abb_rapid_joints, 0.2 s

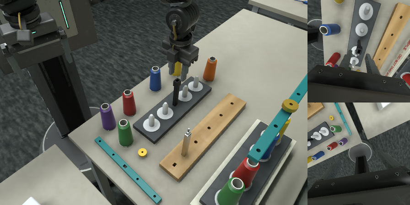R joints 130 12 -86 114 -84 40 -164, 382 -60 332, 0 0 -100, 0 -100 0, 110. L joints 127 42 -123 118 -71 20 84, 469 312 180, 1 0 -100, 97 23 0, 40. Torso joints 631. Base. Camera 924 -100 715, -55 38 -75, 57 82 0
T_ROB_R: MoveAbsJ [129.8,11.8,-85.9,113.9,-83.6,40.4,-164.1], vmax, fine, tool0;
T_ROB_R: g_MoveTo 110.0;
T_ROB_L: MoveAbsJ [126.5,42.1,-123.1,117.6,-71.3,19.8,84.3], vmax, fine, tool0;
T_ROB_L: g_MoveTo 40.4;
Set_torso [630.9];
Set_base [0.0,0.0,0.0];

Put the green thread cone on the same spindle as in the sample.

T_ROB_R: MoveAbsJ [129.7,11.9,-85.9,113.9,-83.6,40.3,-164.1], vmax, fine, tool0;
T_ROB_L: MoveAbsJ [125.6,38.2,-121.2,117.3,-70.5,20.7,88.3], vmax, fine, tool0;
T_ROB_L: g_MoveTo 58.8;
Set_base [0.2,0.0,0.0];
